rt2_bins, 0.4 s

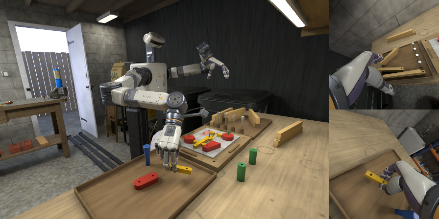R 499 -660 61, 0 0 -100, 8 -100 0, 11, tips 15 33 124, 24 58 126, 6 59 125, -10 41 57, -21 40 52. L 528 46 314, 0 0 -100, -100 0 0, 96, tips 15 12 123, 21 -106 124, 4 -106 125, -13 -107 122, -28 -104 102. Base. Camera 695 -1107 384, -43 87 -24, 90 44 -4

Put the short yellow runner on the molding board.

0 142 200 139 128 128 186 255 128 128 128 128 128 128 128 128 128 127 129 128 128 129 127 128 128 128 128 128 128 0 128 128 128 128 128 128 128 128 128 128 128 128 128 128 128 128 128 128
